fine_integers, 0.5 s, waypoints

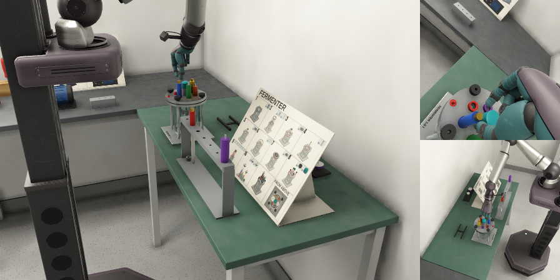R 388 310 268, -1 0 -100, -18 98 0, 13, tips 15 27 124, 15 67 125, 6 43 74, -9 40 65, -21 39 59. Base. Camera 75 -1169 711, 26 86 -43, 96 -28 0
38781,30994,26762,2879,-31213,17,1293,1487,2715,12415,1523,6708,12549,629,4308,7351,-948,4004,6497,-2129,3880,5941,0,0,0

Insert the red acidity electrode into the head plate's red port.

38706,30198,28360,2883,-31191,26,1706,1487,2415,12415,1523,7008,12549,617,4320,7379,-951,4014,6516,-2102,3865,5941,1,6,1
